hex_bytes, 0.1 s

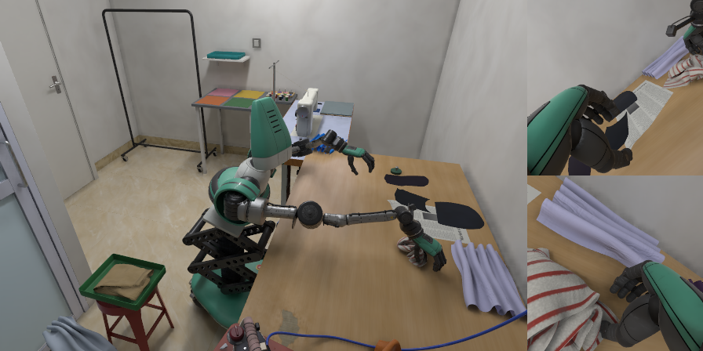R 604 903 885, 7 100 -3, 87 -8 -49, 43, tips 15 18 124, 21 76 125, 4 76 125, -12 76 122, -28 79 109. L 455 754 1313, 40 88 -24, -77 47 43, 52, tips 15 -13 124, 21 -80 125, 4 -80 125, -12 -81 122, -27 -83 109. Base. Camera 1731, -1 51 86, 100 1 0

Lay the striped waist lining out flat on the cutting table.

7F57FE80E8008008008C1800800800800800800800800800800800800800800800800800800800800800764800800800800800800800800800800800800800800800800800800
